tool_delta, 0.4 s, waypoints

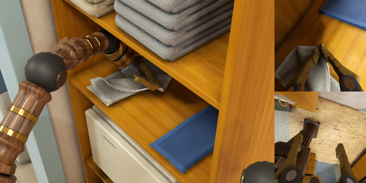R 173 737 359, 0 100 0, 63 0 -77, 100. L 22 854 961, 65 76 -8, -11 -1 -99, 3. Camera 2137, -2 68 74, 100 4 0

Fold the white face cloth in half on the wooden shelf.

R500500500500500500500 L509480467515507484497
